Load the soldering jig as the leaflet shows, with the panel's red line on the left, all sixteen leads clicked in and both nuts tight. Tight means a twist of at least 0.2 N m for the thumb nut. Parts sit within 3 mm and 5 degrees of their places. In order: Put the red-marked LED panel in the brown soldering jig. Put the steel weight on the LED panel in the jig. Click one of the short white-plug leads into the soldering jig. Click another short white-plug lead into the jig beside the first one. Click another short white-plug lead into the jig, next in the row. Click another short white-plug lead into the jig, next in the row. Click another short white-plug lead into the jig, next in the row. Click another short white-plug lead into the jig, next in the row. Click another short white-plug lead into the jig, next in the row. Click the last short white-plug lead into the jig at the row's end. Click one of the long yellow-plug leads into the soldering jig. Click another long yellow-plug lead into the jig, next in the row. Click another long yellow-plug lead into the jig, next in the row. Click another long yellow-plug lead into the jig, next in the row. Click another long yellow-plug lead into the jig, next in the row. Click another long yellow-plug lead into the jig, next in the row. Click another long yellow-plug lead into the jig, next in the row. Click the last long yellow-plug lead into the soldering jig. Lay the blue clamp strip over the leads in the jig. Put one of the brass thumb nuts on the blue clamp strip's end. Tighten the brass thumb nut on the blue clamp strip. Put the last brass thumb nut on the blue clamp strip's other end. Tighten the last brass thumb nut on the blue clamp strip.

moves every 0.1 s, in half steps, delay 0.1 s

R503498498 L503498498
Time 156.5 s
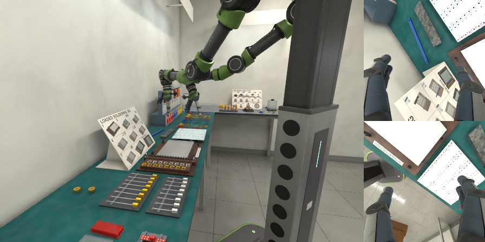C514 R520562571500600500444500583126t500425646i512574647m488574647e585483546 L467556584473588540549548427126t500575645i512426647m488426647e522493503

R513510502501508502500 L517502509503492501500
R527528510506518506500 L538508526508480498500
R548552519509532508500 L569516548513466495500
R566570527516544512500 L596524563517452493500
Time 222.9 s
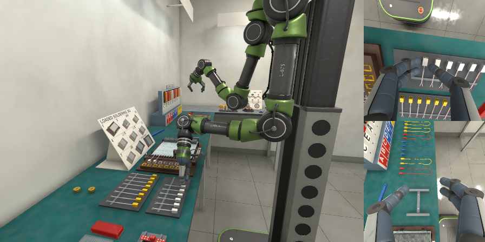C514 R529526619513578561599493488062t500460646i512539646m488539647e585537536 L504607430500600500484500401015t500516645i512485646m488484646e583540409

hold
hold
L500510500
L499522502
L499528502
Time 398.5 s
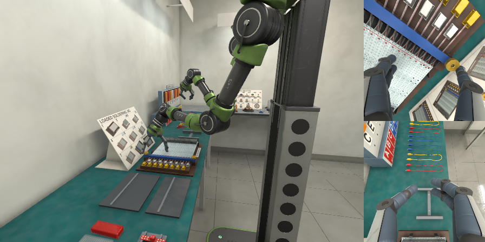C514 R511542624513578561599493488027t500477646i512521646m488521646e567552540 L463603504499600500405499468121t500574646i512436649m488435649e537546444

L516500510t500489504i500501501m500501501
L517502507t500492503i500499500m500499500
L518502501t500491503i500501500m500501500
L519502497t500491502i500502500
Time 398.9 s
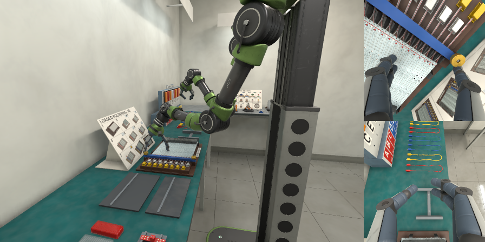C514 R511542624513578561599493488027t500477646i512521646m488521646e568552540 L465603507499600500405499469117t500570648i512436650m488435650e537546445

L520502495t500495501i500500499m500499499
L519502491t500495501i500501500m500501500
L516500486t500496501i500501500m500502500
L513500483t500499500i500500499m500500499
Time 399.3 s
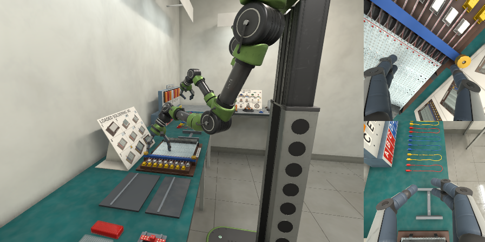C514 R511542624513578561599493488027t500477646i512521646m488521646e568552540 L467603507499600500405500469110t500564649i512437649m488436650e538546445

L511500480t500498500i500501500m500501500
L510502478t500498500i500502500m500502500
L508502477t500499499
L504502478t500501499i500501500m500501500
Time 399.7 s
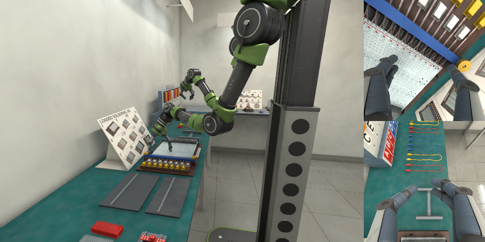C514 R511542624513578561599493488027t500477646i512521646m488521646e568552540 L469603505500600500405500469103t500558650i512439649m488438650e540547443

L501500482t500499499i500502500m500502500
L500498484500498500500i500503500m500503500
L499500481t500503499i500500499m500500499
L498500483t500500499i500502499m500502499
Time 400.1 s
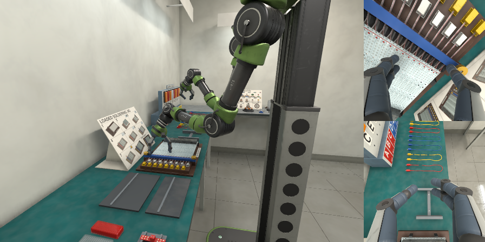C514 R511542624513578561599493488027t500477646i512521646m488521646e567552540 L469603502500600500405500468097t500555649i512441649m488441650e541548441

L494500482t500499499i500503499m500503499
L494500484t500499499i500504500m500504500
L492498483i500503500m500503500
L491498485t500498499i500504500m500504500
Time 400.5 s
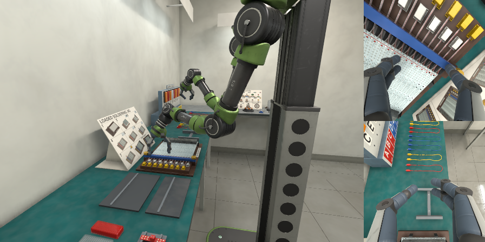C514 R511541624513578561599493488027t500477646i512521646m488521646e567552540 L468603500500600500405500468091t500552648i512444649m488444649e541549439

L489498487t500498499i500504499m500504499
L489498489t500497499i500505499m500505499
L488498491t500496499i500505499m500505499
L487498493i500505499m500505499
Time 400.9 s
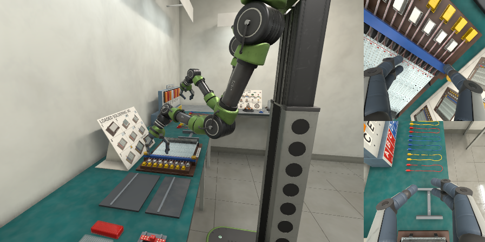C514 R511542624513578561599493488027t500477646i512521646m488521646e567552540 L467603498500600500405500468082t500548647i512450648m488449648e541549439

L487498494t500509498i500495499m500496499
L486498496t500512498i500494499
L484498498t500514497
L482498499i500499500m500500499
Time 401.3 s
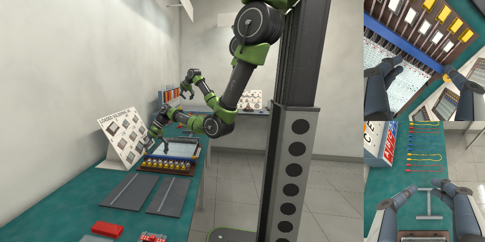C514 R511541624513578561599493488027t500477646i512521646m488521646e567552540 L465604497500600500405500467086t500550646i512447647m488447647e540549439

L483498502i500501500
L484498504m500501500
L488498505t500501500
L488498505t500498501m500501500
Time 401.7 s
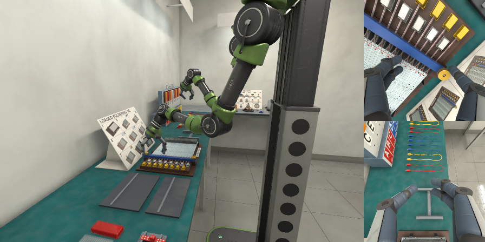C514 R511542624513578561599493488027t500477646i512521646m488521646e567552540 L462604497500600500405500468094t500559644i512447647m488448646e538548440

L490498506t500492502i500503500m500504500
L490498506t500487502i500506501m500507501
L490498508t500484501i500509500m500509500
L491498512t500489501i500505500m500505500
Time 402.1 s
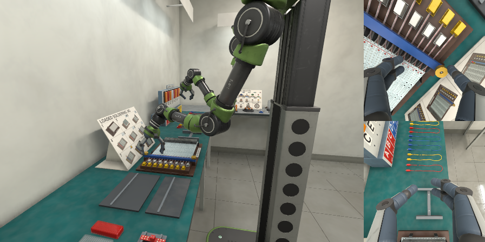C514 R511541623513578561599493488027t500477646i512521646m488521646e567552540 L460603498500600500405500467085t500554645i512451647m488453647e537547441

L496498515t500489500i500504500m500504500
L499498518t500497500i500497500m500496500
L502498517t500499500i500501500m500501500
L504498518t500495500i500503500m500504500
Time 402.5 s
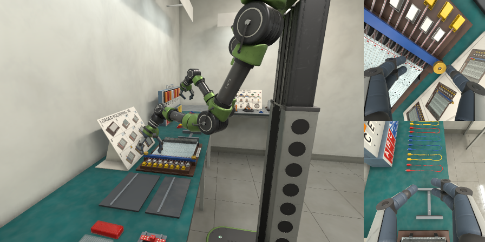C514 R511542624513578561599493488027t500477646i512521646m488521646e567552540 L458603500500600500405500467080t500552645i512454647m488455647e535546443

L504498516t500490500i500507499m500508499
L507498514i500506500
L509500513t500487500i500506500m500506500
L514500510t500494500i500496500m500494500
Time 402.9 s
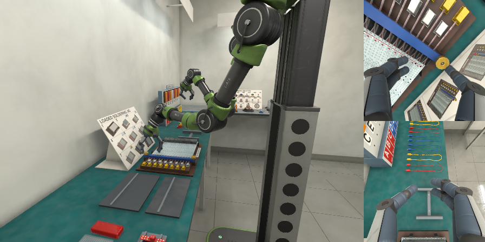C514 R511542624513578561599493488027t500477646i512521646m488521646e568552540 L458603503500600500405500468072t500550645i512461646m488462646e534545445

L516500508t500498500i500501500m500500501
L520498503t500493500i500497500m500495500
L521498499t500491500m500498500
L520500495t500493500i500500501m500499500
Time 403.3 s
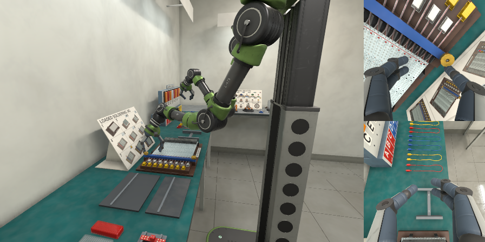C514 R511542624513578561599493488027t500477646i512521646m488521646e568552540 L459603505499600500405500468073t500549645i512460646m488460647e534544446

L520500489i500501500m500501500
L519500484t500494500i500501500
L518500480t500496500i500503499m500503500
L517502475t500493500i500506500m500506500
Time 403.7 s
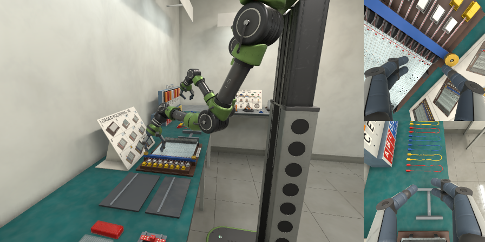C514 R511542624513578561599493488027t500477646i512521646m488521646e568552540 L462603506499600501405500469066t500543645i512460647m488460647e536545445

L515502473t500499500i500499500m500499500
L514504471i500498500m500498500
L512504470
L509504467t500504501
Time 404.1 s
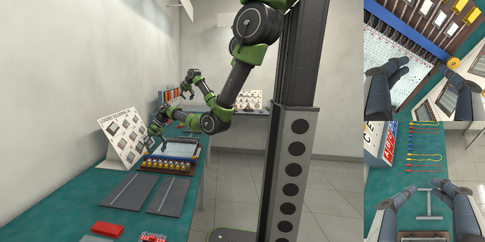C514 R511542624513578561599493488027t500477646i512521646m488521646e568552540 L463603504499600501404500470060t500538645i512461647m488461647e538547443

L501498496500500500500
Lt500505500
Lt500506500
Lt500507500
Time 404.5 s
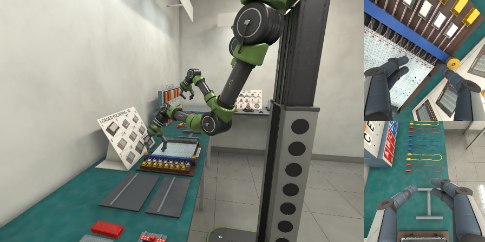C514 R511541624513578561599493488027t500477646i512521646m488521646e568552539 L464603504499600502404500472061t500538645i512460646m488460647e538547442

Lt500507500
Lt500508500
Lt500507500i500501500m500501500
L502500501498494499500
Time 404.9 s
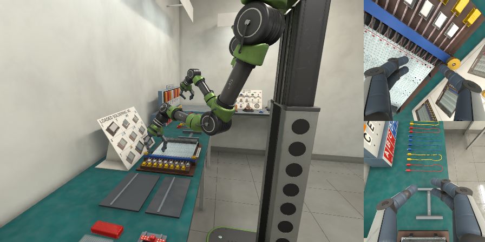C514 R511542624513578561599493488027t500477646i512521646m488521646e567552540 L464603504499600501404500471061t500539645i512460646m488460647e538547443

L502502507498490499500t500502500i500502500m500502500
L489502520496474499500t500498500
L467500533498454499500t500493500i500504500m500504500
L444498533498438499500t500489498i500506499m500506499
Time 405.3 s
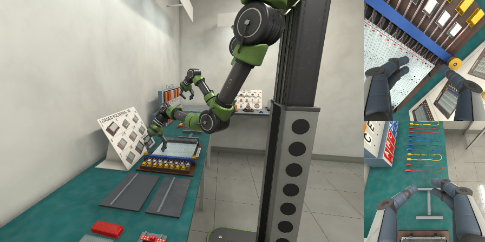C514 R511541623513578561599493488027t500477646i512521646m488521646e567552540 L463603506500600500407500463060t500539645i512462646m488462647e537546445

L431496519500430500500t500499500i500501500m500502500
L429496496500428500500t500497500i500505500m500505500
L434496474499428502500t500500501i500500501m500500501
L449496458499428502500t500495500i500503500m500503500
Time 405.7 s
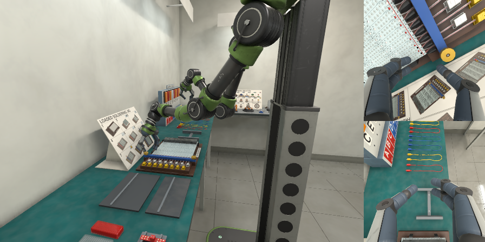C514 R511542624513578561599493488027t500477646i512521646m488521646e567552540 L452603509500600500428500431049t500533645i512466646m488466646e524535457

L464496449499428502500t500500501i500500501m500501500
L485496448500428500500t500496499i500504499m500504499
L501496451500430500500t500501500i500502500m500502500
L518498457500430500500i500502500m500502500
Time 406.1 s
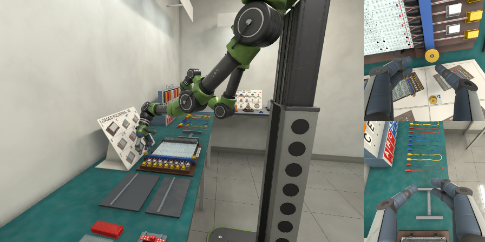C514 R511541624513578561599493488027t500477646i512521646m488521646e568552540 L446603502500600500461500408044t500530645i512468646m488469646e515527460

L530498465500430500500
L529500477500446500500i500501500
hold
L508498492
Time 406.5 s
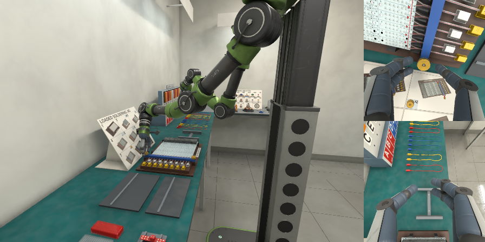C514 R511542624513578561599493488027t500477646i512521646m488521646e568552540 L450603497499600500496500400045t500531645i512469647m488470646e514528458

hold
hold
hold
L504500499t500494500i500507500m500506500
L506502500501502498500t500488500i500512500m500511500
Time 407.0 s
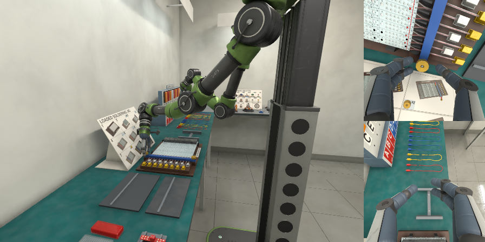C514 R511542624513578561599493488027t500477646i512521646m488521646e568552540 L450603496500600500499500400044t500531645i512470647m488470646e514528458

Lt500488500i500512500m500511500
L504500499501504498500t500489500i500511500m500511500
L502500499500516500500t500494498i500505499m500505499
L501500498500530500500t500487494i500510496m500511496
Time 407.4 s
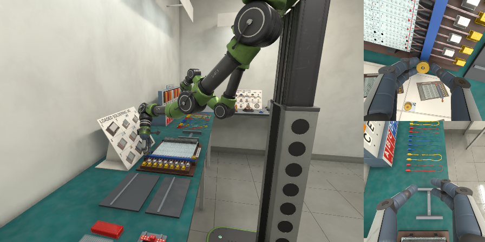C514 R511542624513578561599493488027t500477646i512521646m488521646e568552540 L451604497500600500497500400020t500518646i512482647m488481647e514527458

L501500496500542500500t500479488i500517492m500517492
L501498496502546501500t500477488i500519492m500519492
L501496498502548501500t500477489i500520492m500519493
L501496498500548500500
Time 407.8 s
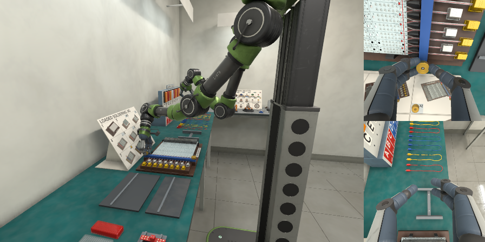C514 R511542624513578561599493488027t500477646i512521646m488521646e568552540 L451604496501600500476500403016t500516643i512484646m488482646e517531456

L501496498500548500500m500520492
L501496498499548502500i500519492
L501496498499540502500
L502496499499530502500
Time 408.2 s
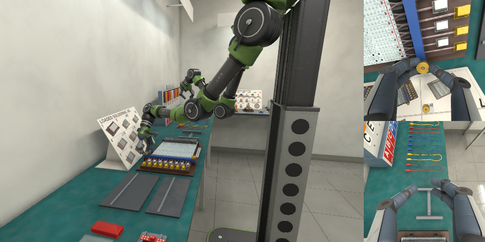C514 R511542624513578561599493488027t500477646i512521646m488521646e568552540 L450604496501600500452501412016t500516643i512484646m488483646e521535453

L502496499500522500500
L502496499500520500500
L502498499500496500500
hold
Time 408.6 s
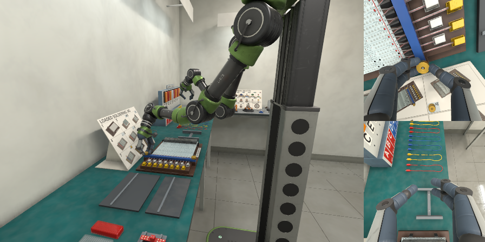C514 R511542624513578561599493488027t500477646i512521646m488521646e568552540 L450604496501600500442500419016t500516643i512484646m488483646e523537452

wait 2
L503498497500502500500
Lt500485494i500513495m500513495
Lt500496499i500503499m500503499
Lt500501500i500499500m500499500
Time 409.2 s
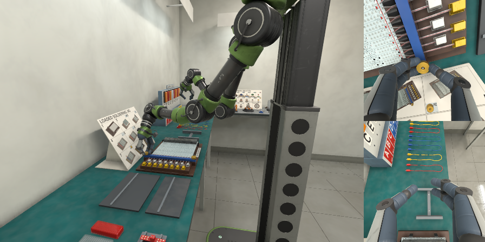C514 R511542624513578561599493488027t500477646i512521646m488521646e568552540 L450604496500600500446500416016t500516644i512484646m488483646e522536452

Lt500502500i500498500m500498500
Lt500503500i500497500m500497500
L501498498t500505500i500494500m500495500
Lt500508501i500492500m500493500
L501498498
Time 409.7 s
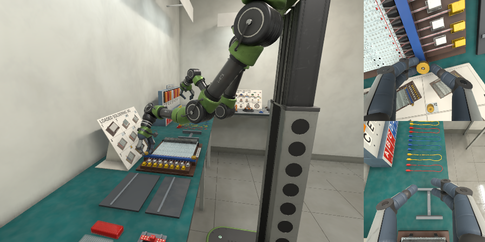C514 R511542624513578561599493488027t500477646i512521646m488521646e568552540 L451604496500600500446500416024t500521644i512480646m488478646e522536452

hold
hold
L501496498t500501500
L501488498
L501476498
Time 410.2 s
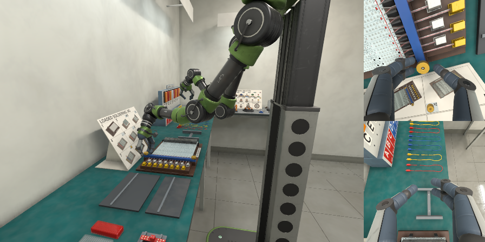C514 R511542624513578561599493488027t500477646i512521646m488521646e568552540 L450604496500600500445500416037t500527645i512473646m488473646e522536452

L502460499
L502444494t500507500i500493500m500494500
L500432484t500512500i500489500m500489500
L496422468
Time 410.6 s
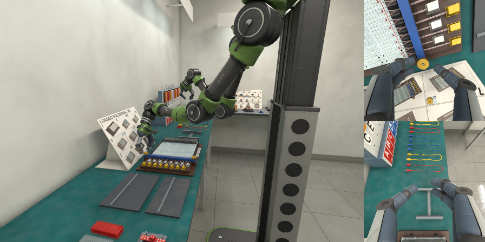C514 R511542624513578561599493488027t500477646i512521646m488521646e568552540 L450599496500600500445500416040t500529645i512472646m488472646e523537452

L494406453
L490392446
L491386442
L492392446
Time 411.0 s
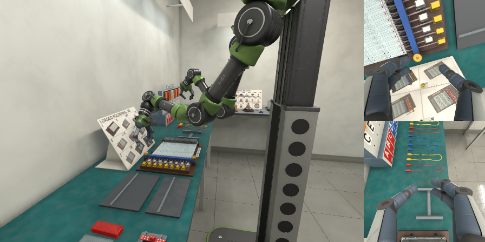C514 R511542624513578561599493488027t500477646i512521646m488521646e568552540 L449584491500600500445500416059t500539645i512463646m488462646e523539448

L494408453
L495430464
L498458477
hold
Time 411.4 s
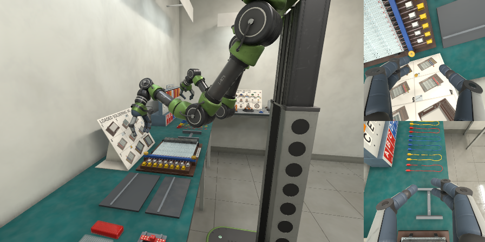C514 R511542624513578561599493488027t500477646i512521646m488521646e568552540 L448569483500600500445500416060t500539645i512463646m488462646e522539446

hold
hold
hold
hold
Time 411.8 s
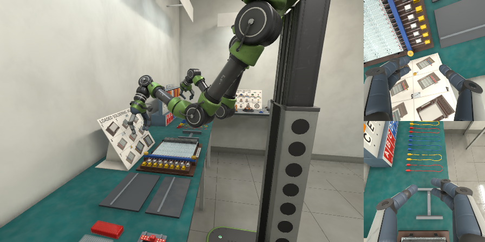C514 R511542624513578561599493488027t500477646i512521646m488521646e568552540 L447566482500600500446500416060t500539645i512463646m488462646e521539446

hold
hold
hold
hold
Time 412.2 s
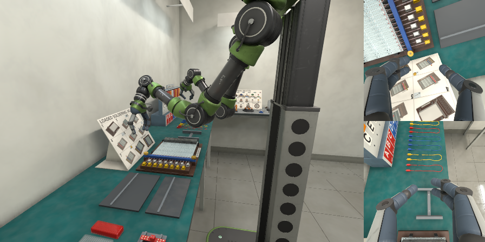C514 R511542624513578561599493488027t500477646i512521646m488521646e568552540 L447566482500600500445500416060t500539645i512463646m488462646e521539446

hold
hold
hold
hold
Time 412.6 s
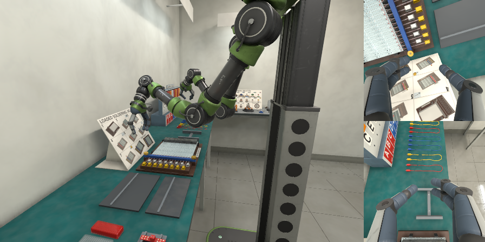C514 R511542624513578561599493488027t500477646i512521646m488521646e568552540 L447566482500600500445500416060t500539645i512463646m488462646e521539446

done
